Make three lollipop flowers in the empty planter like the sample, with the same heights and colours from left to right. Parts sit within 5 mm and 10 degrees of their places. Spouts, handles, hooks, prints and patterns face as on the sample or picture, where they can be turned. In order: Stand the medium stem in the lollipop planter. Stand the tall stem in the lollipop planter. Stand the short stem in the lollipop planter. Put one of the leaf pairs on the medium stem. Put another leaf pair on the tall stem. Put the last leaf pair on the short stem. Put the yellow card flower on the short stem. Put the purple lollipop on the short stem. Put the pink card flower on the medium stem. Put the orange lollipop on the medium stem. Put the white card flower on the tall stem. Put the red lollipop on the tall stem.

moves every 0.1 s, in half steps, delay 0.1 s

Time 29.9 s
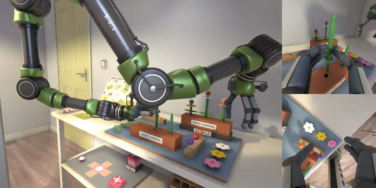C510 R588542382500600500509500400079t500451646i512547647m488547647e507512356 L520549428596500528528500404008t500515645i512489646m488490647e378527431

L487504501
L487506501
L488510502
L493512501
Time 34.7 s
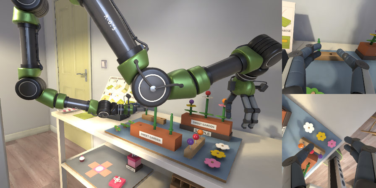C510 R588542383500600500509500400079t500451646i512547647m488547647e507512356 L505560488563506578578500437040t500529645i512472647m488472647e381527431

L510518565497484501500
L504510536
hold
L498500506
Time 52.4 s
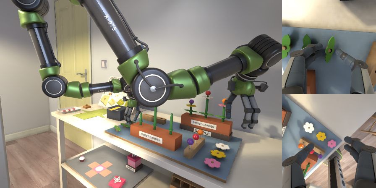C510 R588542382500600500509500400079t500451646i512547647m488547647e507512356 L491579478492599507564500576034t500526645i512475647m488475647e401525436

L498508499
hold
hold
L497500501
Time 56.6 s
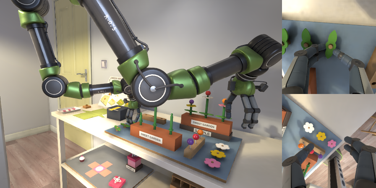C510 R588542382500600500509500400079t500451646i512547647m488547647e507512356 L493580475494600504564500576017t500518645i512484646m488484647e401525436

hold
Lt500496499
hold
hold
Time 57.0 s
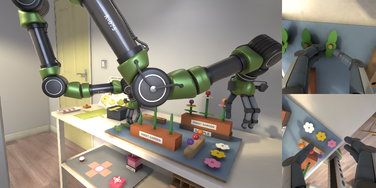C510 R588542382500600500509500400079t500451646i512547647m488547647e507512356 L493580475494600504564500576017t500518645i512484646m488485647e401525436

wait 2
L498494499
L498490499
L498482499
L497474501
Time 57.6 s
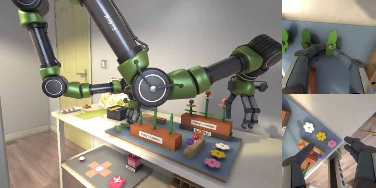C510 R588542383500600500509500400079t500451646i512547647m488547647e507512356 L493580475494600504564500576017t500518645i512484646m488485647e401525436

L497466501
L500460500
L515450495
L533440488
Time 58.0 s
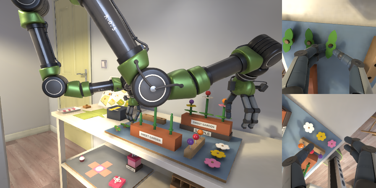C510 R588542383500600500509500400079t500451646i512547647m488547647e507512356 L493574475495600504564500576017t500518645i512484646m488485647e402524436

L558428474500498500500
L579422461500496500500
L593420447500494500500
L598422436500492500500
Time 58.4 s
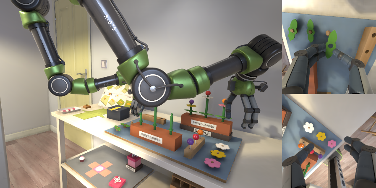C510 R588542383500600500509499400079t500451646i512547647m488547647e507512356 L501564472495600504564500577017t500518645i512484646m488485647e410522437

L596426425500492500500
L591432416500492500500
L584438407500492500500
L579444398
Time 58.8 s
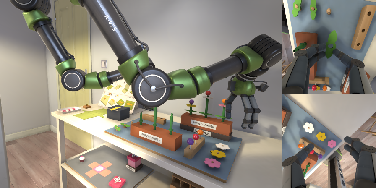C510 R588542383500600499509499400079t500451646i512547647m488547647e507512356 L520551458494600504560500580017t500518645i512484646m488485647e430513434

L574450390499494497500
L565456384499492497500
L555466376498492499500
L546476372500492500500
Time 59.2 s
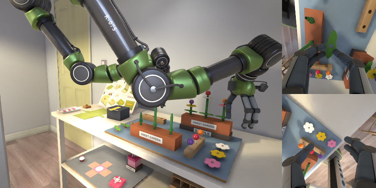C510 R588542382500600499509499400079t500451646i512547647m488547647e507512356 L532543440494600504556500583017t500518645i512484646m488485647e442505427

L534488371500494500500
L522498379
L511510405500496500500
L502516436
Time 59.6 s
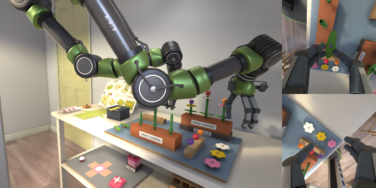C510 R588542382500600500509499400079t500451646i512547647m488547647e507513356 L538541422494600504554500584017t500518645i512484646m488485647e447499419

L498514467
hold
hold
hold
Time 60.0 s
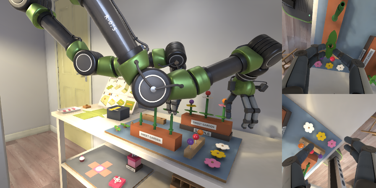C510 R588542382500600500509500400079t500451646i512547647m488547647e507513356 L538544413493600504553500585017t500518645i512484646m488485647e448497415

L501500498499500497500
L505504498
L505510498
L503514499498500499500
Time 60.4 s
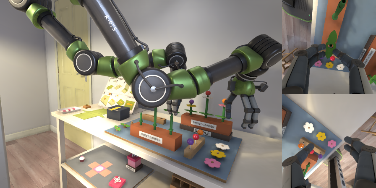C510 R588542382500600500509500400079t500451646i512547647m488547647e507513356 L540545413495600504553500585017t500518645i512484646m488485647e449497415

L500518500
L498520499
L497516501
hold
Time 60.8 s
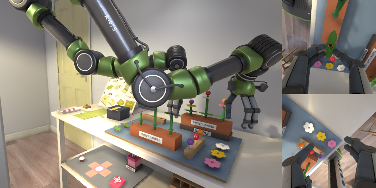C510 R588542383500600500509500400079t500451646i512547647m488547647e507513356 L540548413494600503553500585017t500518645i512484646m488485647e449496415

hold
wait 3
L496500498
L496504498
L496508498
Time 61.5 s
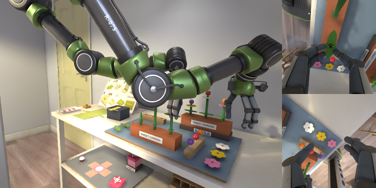C510 R588542383500600500509500400079t500451646i512547647m488547647e507513356 L540549413495600503553500585017t500518645i512484646m488485647e449497415

L497514501
L497520501
L497532501
L497542501502500501500
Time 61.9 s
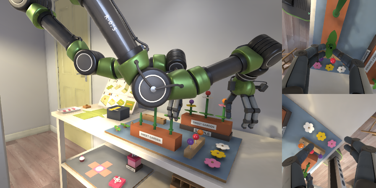C510 R588542382500600500509500400079t500451646i512547647m488547647e507513356 L540551413494600503553500585017t500518645i512484646m488485647e449497415

L496554500
L496560498
L496552498
L496538498
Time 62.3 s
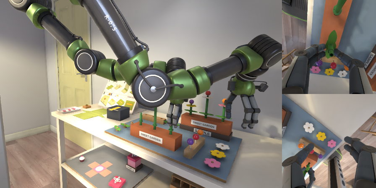C510 R588542382500600500509500400079t500451646i512547647m488547647e507513356 L540561413494600504553500585017t500518645i512484646m488485647e450495415

L498520499
hold
hold
hold
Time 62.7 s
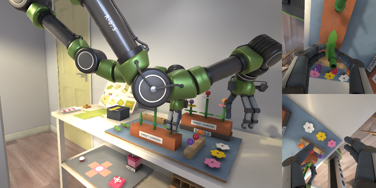C510 R588542383500600500509500400079t500451646i512547647m488547647e507513356 L540564413494600504553500585017t500518645i512484646m488485647e450495415

L496498500
hold
hold
Lt500498500i500501500m500502499
L497498501t500500499i500501500m500501500
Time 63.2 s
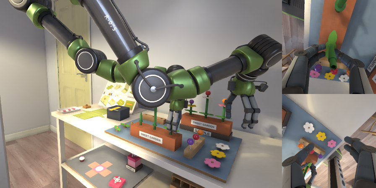C510 R588542383500600500509500400079t500451646i512547647m488547647e507513356 L540565413494600504553500585017t500518645i512484646m488485647e450495415

L497496501t500501500i500498500m500498500
L497488501t500503500i500497500m500497500
L497472501t500504500i500496500m500496500
L495454502t500508500i500492500m500490500
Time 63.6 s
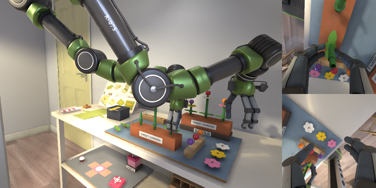C510 R588542382500600500509500400079t500451646i512547647m488547647e507513356 L540563413494600504553500585022t500521645i512481646m488482647e450495415

L487428510t500516500i500484500m500483500
L472410521m500485500
L450404542i500490500
L429408562
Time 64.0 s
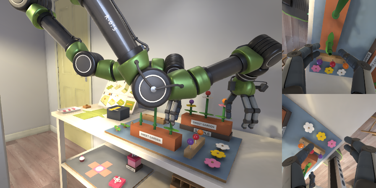C510 R588542382500600500509500400079t500451646i512547647m488547647e507512356 L538552415494600504553500585050t500535645i512468647m488467647e448498416

L411428580500502500500i500498500
L399448588
L392474594
L391496596
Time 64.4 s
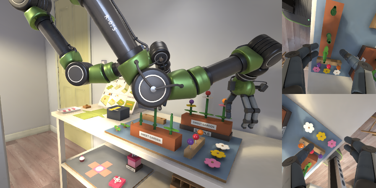C510 R588542383500600500509500400079t500451646i512547647m488547647e507512356 L522540429495600503554500584055t500537645i512465646m488465647e433511424

L391520596
L394536595
L398552590502502501500
L402566585
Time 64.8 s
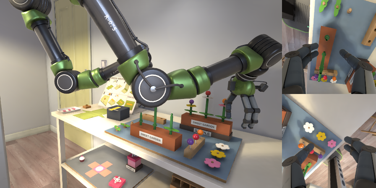C510 R588542383500600500509500400079t500451646i512547647m488547647e507512356 L505545445495600503554500584055t500537645i512465646m488465647e417520430

L406578580
L413588575
L422594568
L433594559
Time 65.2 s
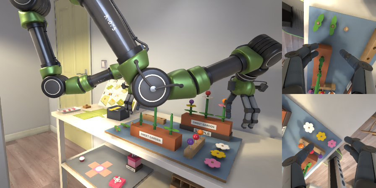C510 R588542383500600500509500400079t500451646i512547647m488547647e507512356 L492557456495600504554500584055t500537645i512465646m488465647e404524432

L450580542
L467560528
L482534512
hold
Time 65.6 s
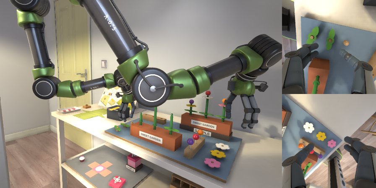C510 R588542383500600500509500400079t500451646i512547647m488547647e507512356 L484571464494600504554500584055t500537645i512465646m488465647e393526433

hold
L497500501
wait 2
L498512499500502500500t500492501i500508500m500509500
L498526499t500489501i500512500m500512500
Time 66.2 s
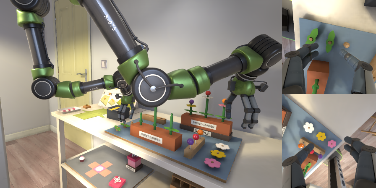C510 R588542383500600500509500400079t500451646i512547647m488547647e507512356 L484571464495600504554499584054t500536645i512465646m488465647e392526433

L496538498t500488500i500512500m500512500
L497544501500502500500t500487500i500512500m500513500
L497538501m500508500
L497528501t500496499i500503499m500504499
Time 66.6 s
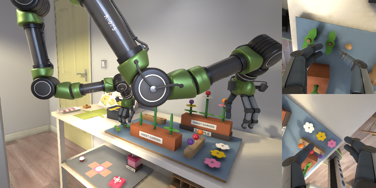C510 R588542382500600500509500400079t500451646i512547647m488547647e507512356 L484576464494600504555500583029t500524646i512477647m488478647e392526433

Lt500497500i500503500m500504500
Lt500498499m500502499
Lt500495499i500503500m500504499
Lt500497499i500502499m500502499
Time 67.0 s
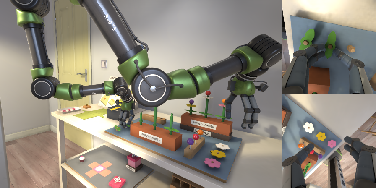C510 R588542382500600500509500400079t500451646i512547647m488547647e507512356 L484580464494600504556500583019t500518645i512482647m488483647e392526433

Li500502499
hold
hold
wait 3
L498496499
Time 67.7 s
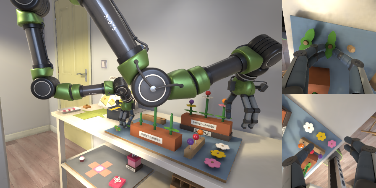C510 R588542382500600500509500400079t500451646i512547647m488547647e507512356 L484580464494600504556500583017t500517645i512482646m488483646e392526433

L498492499t500497499m500503499
L498484499
L498474499i500503499
L498466499
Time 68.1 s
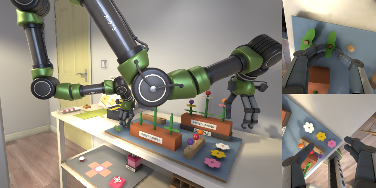C510 R588542383500600500509500400079t500451646i512547647m488547647e507512356 L484578464494600504556500583017t500517645i512482646m488484646e392526433

L498458499
L508440490
L520422478
L538404461
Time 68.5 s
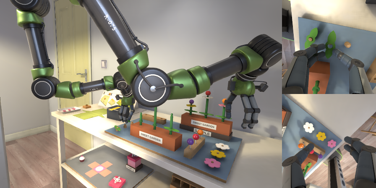C510 R588542383500600500509500400079t500451646i512547647m488547647e507512356 L485569462495600504556500583017t500517645i512483646m488484646e394526433

L552396448500498500500
L561394436
L568398430500496500500
L572404426
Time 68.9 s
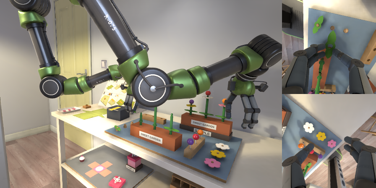C510 R588542382500600500509499400079t500451646i512547647m488547647e507512356 L495552453495600505555499584017t500517645i512483646m488484646e406523432

L576410421502496501500
L582420417
L585430414
L586446412500498500500
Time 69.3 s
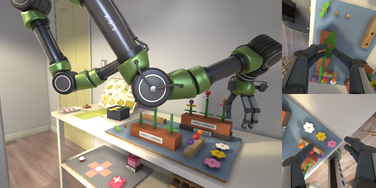C510 R588542383500600499509499400079t500451646i512547647m488547647e507512356 L509539440494600506553498585017t500517645i512483646m488484646e423517428

L583464415501498498500
L564486433
L541504454
L518510477
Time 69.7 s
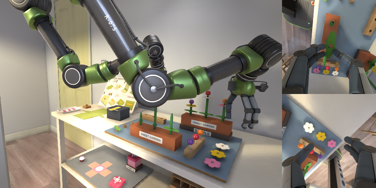C510 R588543382500600500509500400079t500451646i512547647m488547647e507512356 L521535428494600506553498585017t500517645i512483646m488484646e434510422

L506506492
hold
hold
hold
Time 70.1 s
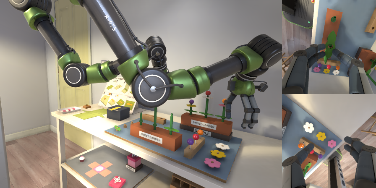C510 R588542383500600500509499400079t500451646i512547647m488547647e507512356 L522536426495600506553498585017t500517645i512483646m488484646e435510422

L503502499498502499500
L504504500497504497500
L504508500
L502512501499504497500
L500518500
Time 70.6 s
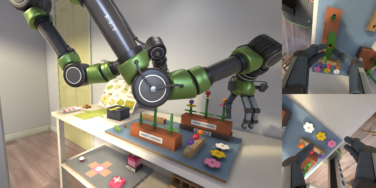C510 R588542382500600500509500400079t500451646i512547647m488547647e507512356 L523537426496600505554498584017t500517645i512483646m488484646e435510422

L497520501
L497516501
hold
hold
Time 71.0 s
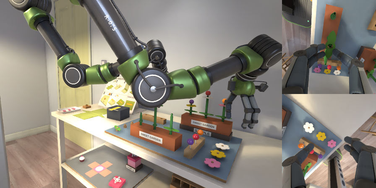C510 R588542382500600500509500400079t500451646i512547647m488547647e507512356 L523540426496600505555498584017t500517645i512483646m488484646e434511422

hold
L496498498
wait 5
L496502500
L496508500m500502500
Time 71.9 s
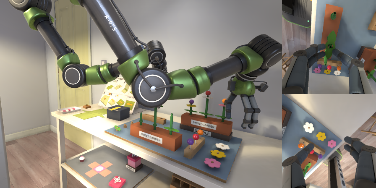C510 R588542383500600500509500400079t500451646i512547647m488547647e507512356 L523541426496600505555498584017t500517645i512483646m488484646e433511422

L496516500
L498522499
L498534499
L498546499
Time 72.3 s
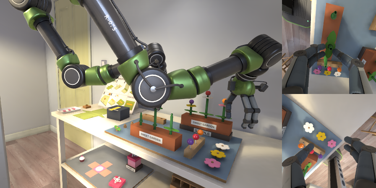C510 R588542383500600500509500400079t500451646i512547647m488547647e507512356 L523544426496600505555498584017t500517645i512483646m488483647e433511422

L498560499504500506500
L498570499508500512500
L499574497511500515500
L499572497511500515500
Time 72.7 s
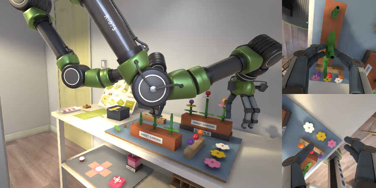C510 R588542383500600500509499400079t500451646i512547647m488547647e507512356 L523555426491599508555498584017t500517645i512483646m488483647e434511422

L499558497509500510500
L498542499504500506500
L497522501
hold
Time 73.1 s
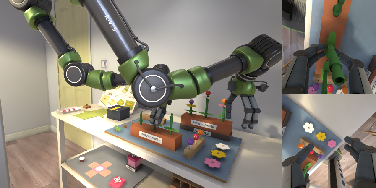C510 R588542382500600500509500400079t500451646i512547647m488547647e507512356 L523564426486598512555498584017t500517645i512483646m488483647e436509421

hold
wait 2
L496500498t500498500i500502500m500501500
Lt500499500i500501500m500501500
L496494498t500502500i500498500m500498500
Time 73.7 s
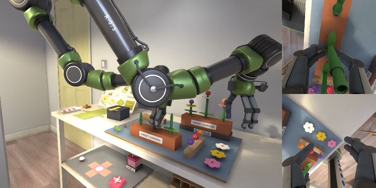C510 R588542382500600500509500400079t500451646i512547647m488547647e507512356 L523564426486598512555498584018t500517645i512482646m488483647e436509421

L497486501t500503500i500497500m500497500
L497472501t500504500i500496500m500496500
L497454501t500508500i500492500m500491500
L498426499t500516500i500484500m500484500
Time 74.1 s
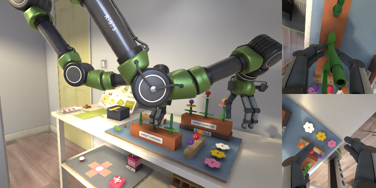C510 R588542383500600500509500400079t500451646i512547647m488547647e507512356 L523562426486598512555498584024t500521645i512479646m488480647e436509421

L496402500i500487500
L482396508500504500500
L463406517498506499500t500504500
L430440534496512498500
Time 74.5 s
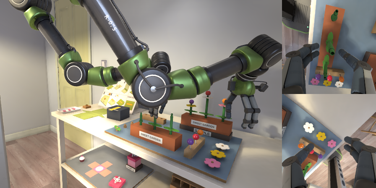C510 R588542382500600500509500400079t500451646i512547647m488547647e507512356 L522549426486598512555498583052t500535645i512466647m488466647e436509421

L400476548495514496500i500499500
L381510559495518496500
L373532562495520496500
L375548561494520498500
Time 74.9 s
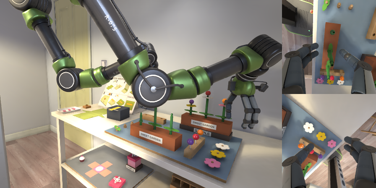C510 R588542383500600500509500400079t500451646i512547647m488547647e507512356 L509542433489599510561499579054t500536645i512465646m488465647e423517425

L379560558494520498500
L384570556495520496500
L389580554495520496500
L401588550495520496500
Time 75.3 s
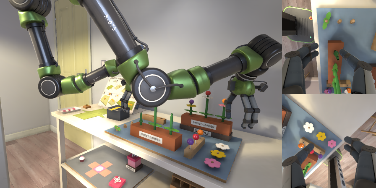C510 R588542383500600500509500400079t500451646i512547647m488547647e507512356 L489552443492599508570500571054t500536645i512465646m488465647e400525430

L418592542495516496500
L443582528497512497500
L465564516497508497500
L484538507
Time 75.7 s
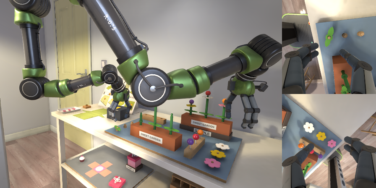C510 R588542383500600500509500400079t500451646i512547647m488547647e507512356 L475566450495600506577500564055t500536645i512465646m488465647e380527431

hold
hold
hold
hold
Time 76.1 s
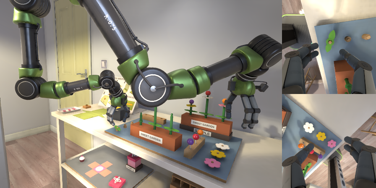C510 R588542382500600500509500400079t500451646i512547647m488547647e507512356 L474571451496600505578500562055t500536645i512465646m488465647e376527431

L496512500t500496500i500504500m500505500
L496526498500502500500t500488500i500512500m500512500
L498540499t500488500i500512500m500513500
L498544499t500488500i500512500m500513499
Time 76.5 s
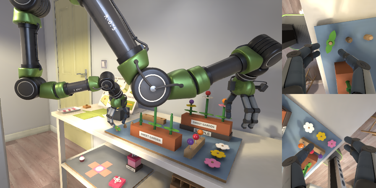C510 R588542382500600500509500400079t500451646i512547647m488547647e507512356 L474575451496600505579500562037t500527646i512473647m488474647e376527431

L497538501t500488500i500512500m500512499
L497528501t500497499i500502499m500503499
Lt500495498i500503499m500504499
Lt500499500i500501500m500500501
